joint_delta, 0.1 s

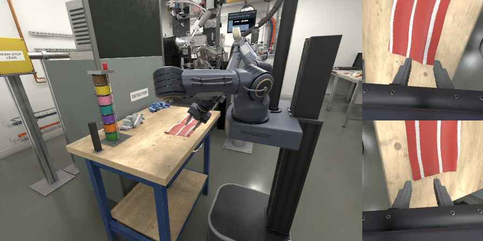R joints 52 46 38 146 -148 45 18, 350 -219 884, 49 9 -87, 87 5 49, 40. L joints 45 72 51 147 -142 79 26, 348 143 884, 53 -6 -84, -84 -13 -52, 40. Torso joints 587. Base. Camera 20 907 1247, 42 -83 -37, -90 -44 -3

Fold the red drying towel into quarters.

R386454460444657410388500 L461538525476543549569504 B500500500
